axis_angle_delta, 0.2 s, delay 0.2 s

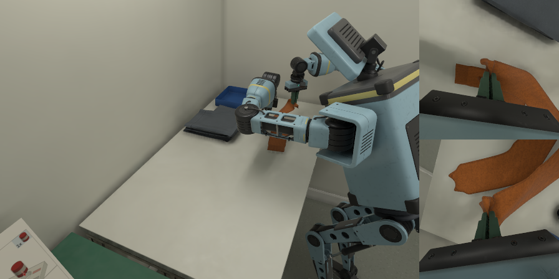R 541 -179 114, -1 -1 -100, 36 93 -1, 4. L 515 81 110, 1 1 -100, 56 -83 0, 3. Base. Camera -305 1108 839, 65 -52 -55, -64 -77 -2

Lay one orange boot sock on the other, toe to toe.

right position: -3.7 0.8 -2.1; rotation: 0.36 0.90 0.23 0.3; gripper: 0.1
left position: -3.7 0.7 -2.2; rotation: -0.52 0.28 0.80 0.4; gripper: 0.0
base: 0.0 0.0 0.0
